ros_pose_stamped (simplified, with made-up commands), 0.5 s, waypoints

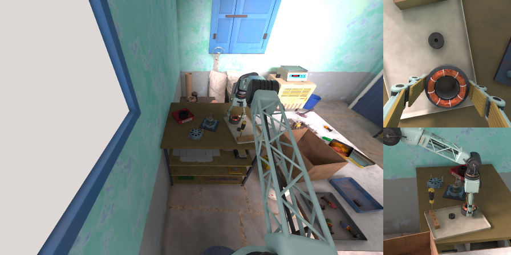R 1101 -191 48, 0 0 -100, 17 98 0, 103. Base. Camera 64 211 837, 75 1 -66, 1 -100 0
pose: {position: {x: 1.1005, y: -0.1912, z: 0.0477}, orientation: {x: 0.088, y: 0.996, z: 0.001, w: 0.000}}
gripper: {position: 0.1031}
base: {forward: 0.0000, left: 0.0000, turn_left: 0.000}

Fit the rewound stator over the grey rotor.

pose: {position: {x: 1.0986, y: -0.1776, z: 0.1697}, orientation: {x: 0.088, y: 0.996, z: 0.000, w: 0.000}}
gripper: {position: 0.0934}
base: {forward: 0.0001, left: -0.0001, turn_left: 0.000}
